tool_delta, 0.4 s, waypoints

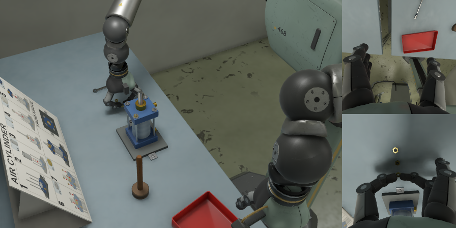R -131 976 976, 3 100 1, 88 -3 48, 4, tips 0 -13 129, 23 83 143, 0 9 131, -23 87 141. L 193 656 337, 0 100 0, -47 0 88, 126, tips 0 76 145, 23 -74 147, 0 -74 147, -23 -74 147. Base. Camera 996, 3 72 69, 100 -4 0

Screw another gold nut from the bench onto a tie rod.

R499500488500500500497t500504497i500496502m500493496r500492504 L500500500500500500500 B500500500
